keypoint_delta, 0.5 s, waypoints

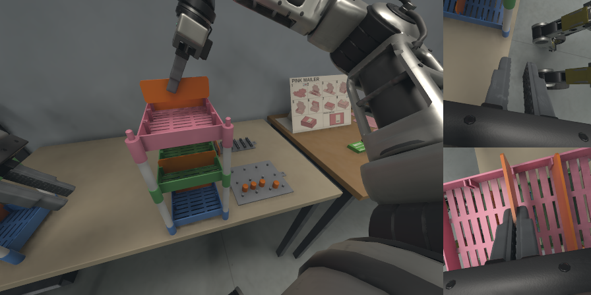R -109 89 342, -45 89 -12, -27 0 96, 2. L -260 204 141, 55 82 16, 27 1 -96, 16. Base. Head -30 37. Camera 470, 0 61 80, 100 0 0

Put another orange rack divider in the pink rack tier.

R499505499499500503501500494 L500500500 B500500500
